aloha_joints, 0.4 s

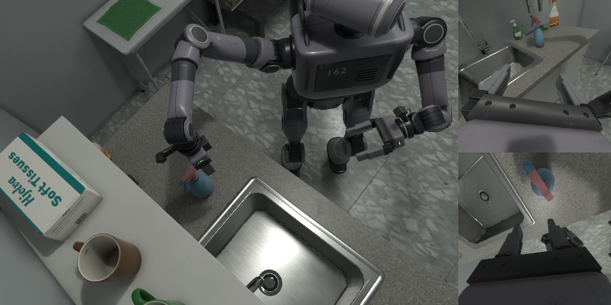R joints -15 131 8 77 -43 88 58, 411 -490 240, 3 10 -99, -89 -45 -7, 52. L joints 40 13 -27 120 -105 75 -37, 389 -33 200, 11 -95 -29, -95 -1 -33, 94. Torso joints 380. Camera 793 -303 1126, -42 -11 -90, 6 99 -15
[0.697, 0.219, -0.469, 2.093, -1.831, 1.300, -0.640, 1.00, -0.257, 2.294, 0.131, 1.348, -0.746, 1.542, 1.017, 0.56, 0.380]

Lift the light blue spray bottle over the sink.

[0.697, 0.219, -0.469, 2.093, -1.831, 1.300, -0.639, 1.00, -0.323, 2.239, 0.190, 1.201, -0.907, 1.631, 0.374, 0.56, 0.380]
